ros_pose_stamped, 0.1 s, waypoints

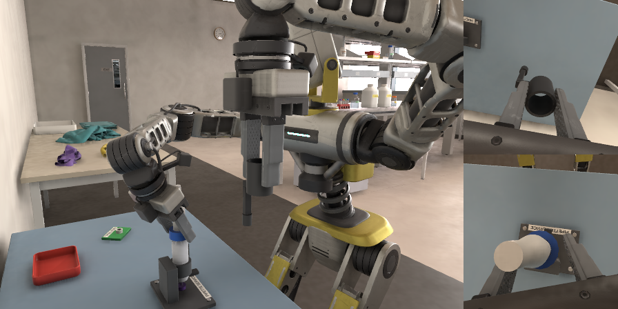R 447 -24 912, -49 -9 -87, -19 98 1, 56. L 484 261 1104, 0 0 -100, 15 99 0, 32. Base. Camera 755 553 1208, -60 -77 -20, -79 61 0
right_pose: {position: {x: 0.4474, y: -0.0240, z: 0.9122}, orientation: {x: 0.095, y: -0.962, z: 0.022, w: 0.257}}
right_gripper: {position: 0.0562}
left_pose: {position: {x: 0.4842, y: 0.2612, z: 1.1042}, orientation: {x: 0.075, y: 0.997, z: -0.001, w: 0.001}}
left_gripper: {position: 0.0322}
base: {forward: 0.0000, left: 0.0000, turn_left: 0.000}

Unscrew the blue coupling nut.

right_pose: {position: {x: 0.4475, y: -0.0244, z: 0.9121}, orientation: {x: -0.014, y: -0.966, z: -0.003, w: 0.259}}
right_gripper: {position: 0.0580}
left_pose: {position: {x: 0.4838, y: 0.2603, z: 1.1041}, orientation: {x: 0.075, y: 0.997, z: -0.001, w: -0.002}}
left_gripper: {position: 0.0186}
base: {forward: -0.0001, left: 0.0002, turn_left: 0.000}
